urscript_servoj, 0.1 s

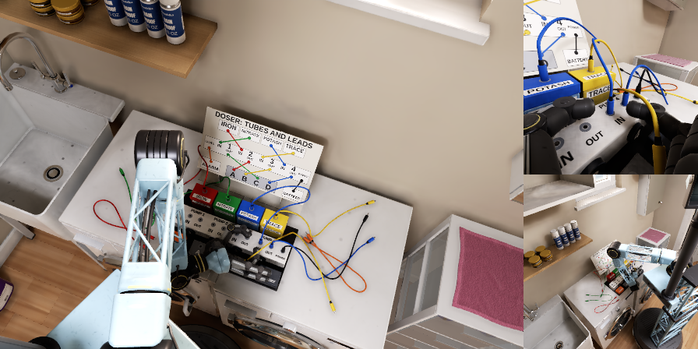R joints -42 86 1 123 68 -98 114, 535 101 96, 91 -42 -8, -42 -91 4, 40, tips 0 -33 158, 30 124 157, 0 31 160, -30 125 157. Torso joints 764. Base. Camera 169 -161 1401, 39 28 -88, 64 -76 5
servoj([-0.7314, 1.5093, 0.0241, 2.1482, 1.1852, -1.7128, 1.9952])
rq_move(188)
set_thumb([0.000, -0.033, 0.158])
set_index([0.030, 0.124, 0.157])
set_middle([0.000, 0.031, 0.160])
set_ring([-0.030, 0.125, 0.157])
set_torso([0.764])
set_base([0.000, 0.000, 0.0000])

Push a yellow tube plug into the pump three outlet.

servoj([-0.7293, 1.5142, 0.0221, 2.1554, 1.1841, -1.7169, 2.0070])
rq_move(176)
set_thumb([0.000, -0.037, 0.159])
set_index([0.030, 0.125, 0.157])
set_middle([0.000, 0.035, 0.162])
set_ring([-0.030, 0.124, 0.157])
set_base([0.000, 0.000, 0.0003])
